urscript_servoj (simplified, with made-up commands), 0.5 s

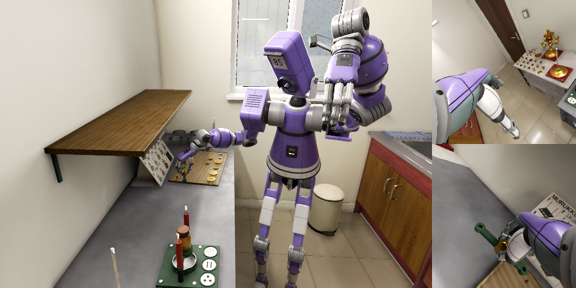R joints -24 10 64 124 41 -61 8, 147 -549 98, 7 -5 -100, 68 -73 9, 23, tips 15 27 124, 24 64 126, 7 65 125, -10 43 56. L joints 131 12 -42 54 48 -112 26, 586 121 621, 0 0 -100, -100 0 0, 96, tips 15 12 123, 21 -106 124, 4 -106 125, -13 -107 122. Torso joints 472. Base. Camera 1240 104 783, -85 -36 -38, -39 92 0
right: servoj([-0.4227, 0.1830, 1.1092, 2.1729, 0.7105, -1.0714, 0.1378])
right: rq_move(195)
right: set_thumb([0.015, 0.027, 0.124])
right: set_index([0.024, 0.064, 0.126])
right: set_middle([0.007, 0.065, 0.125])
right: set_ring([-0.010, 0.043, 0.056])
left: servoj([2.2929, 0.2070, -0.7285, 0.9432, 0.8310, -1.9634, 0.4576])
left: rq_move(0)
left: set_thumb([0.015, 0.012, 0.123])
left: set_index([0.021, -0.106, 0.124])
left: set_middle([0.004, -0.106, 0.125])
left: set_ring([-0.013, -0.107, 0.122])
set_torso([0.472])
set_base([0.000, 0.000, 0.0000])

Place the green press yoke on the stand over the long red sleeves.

right: servoj([-0.1505, 0.3173, 0.8764, 2.2662, 0.4126, -1.3074, 0.3608])
right: rq_move(235)
right: set_thumb([0.018, 0.055, 0.114])
right: set_index([0.022, 0.049, 0.121])
right: set_middle([0.006, 0.051, 0.120])
left: servoj([2.2895, 0.2086, -0.7281, 0.9458, 0.8316, -1.9633, 0.4582])
set_base([0.000, 0.000, -0.0001])
